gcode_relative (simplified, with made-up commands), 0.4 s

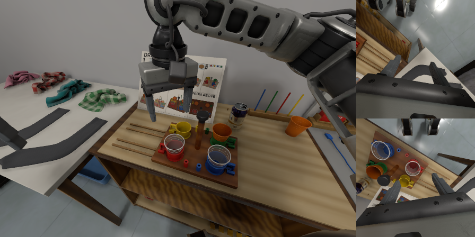R 379 -56 242, 0 2 -100, -21 98 2, 82. L 345 300 243, 0 0 -100, 0 100 0, 75. Base. Head -13 41. Camera 122 -19 445, 73 -16 -66, -22 -98 0

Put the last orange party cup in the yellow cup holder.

T1 G91 G1 X2.6 Y-103.7 Z0.0 A-0.2 B0.2 C-12.5 S81.7
